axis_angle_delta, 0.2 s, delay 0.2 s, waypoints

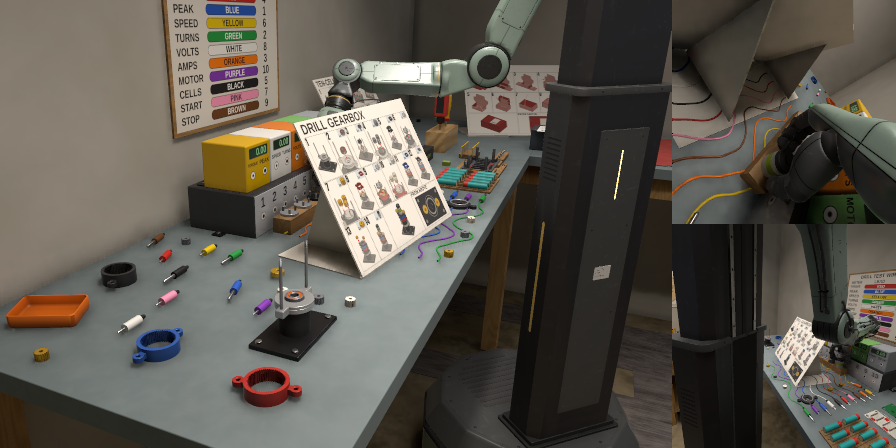R 191 545 73, 9 15 -98, -85 52 0, 53, tips 20 20 149, 30 92 150, 8 92 150, -13 48 80. Base. Camera -1112 997 443, 88 -32 -34, -34 -94 1

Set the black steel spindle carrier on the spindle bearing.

position: 0.1 0.0 0.0; rotation: 0.14 -0.60 -0.79 0.5; gripper: 2.6; thumb: 0.0 1.2 0.0; index: 0.0 -1.6 0.0; middle: 0.0 -1.6 0.0; ring: 0.0 0.0 0.0
base: 0.1 0.0 0.0
